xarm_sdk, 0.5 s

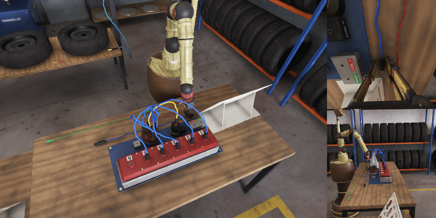R 442 -77 19, 2 18 -98, -99 10 0, 26. Base. Camera 1117 -653 1059, -58 31 -75, 46 89 1
arm.set_servo_cartesian([442.1, -77.4, 18.7, -179.9, 10.7, -96.0])
arm.set_gripper_position(169)
base.move(0.0, 0.0, 0.0)

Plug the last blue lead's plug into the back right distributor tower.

arm.set_servo_cartesian([442.2, -77.6, 18.8, -179.9, 10.7, -96.0])
arm.set_gripper_position(0)
base.move(0.0, 0.1, 0.0)
